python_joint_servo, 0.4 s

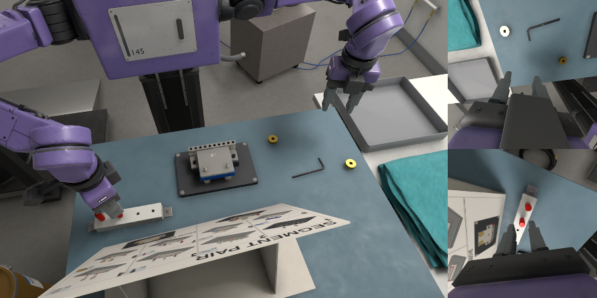R joints 107 39 74 96 -46 -101 -33, 522 -153 987, 0 0 -100, -88 -48 0, 28. L joints 153 88 41 117 -36 -127 53, 403 399 1041, 0 0 -100, -36 -93 0, 46. Torso joints 746. Base. Camera 817 40 1537, -57 10 -81, 21 98 -2
right.servo_j([1.871, 0.686, 1.291, 1.677, -0.802, -1.760, -0.576])
right.gripper.move(0.028)
left.servo_j([2.672, 1.529, 0.714, 2.048, -0.634, -2.213, 0.930])
left.gripper.move(0.046)
torso.move(0.746)
base.move(0.000, 0.000, 0.000)

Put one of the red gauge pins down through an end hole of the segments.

right.servo_j([1.826, 0.683, 1.271, 1.681, -0.868, -1.697, -0.597])
